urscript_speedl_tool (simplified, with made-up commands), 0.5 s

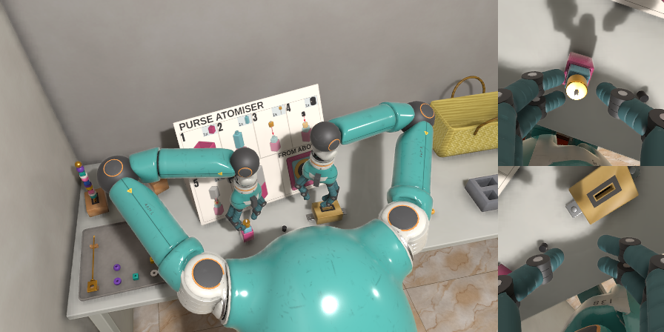R 163 904 710, 0 100 0, 95 0 -32, 31, tips 0 -25 145, 12 23 147, -12 24 147. L -29 951 673, 0 100 -1, 82 1 57, 29, tips 0 23 145, 12 -23 146, -12 -22 146. Base. Camera 1034, -2 73 68, 100 3 0

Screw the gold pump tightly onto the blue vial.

right: speedl(in_tool([0.000, 0.000, 0.000, 0.00, 0.00, 0.00]), a=5)
right: rq_move(192)
right: set_thumb([0.000, 0.000, 0.000])
right: set_index([0.000, 0.000, 0.000])
right: set_middle([0.000, 0.000, 0.000])
left: speedl(in_tool([0.006, -0.003, 0.000, 0.00, -0.01, -2.01]), a=5)
left: rq_move(208)
left: set_thumb([0.000, -0.005, 0.000])
left: set_index([0.000, 0.006, 0.000])
left: set_middle([0.000, 0.006, 0.000])
set_base([0.000, 0.000, 0.000])
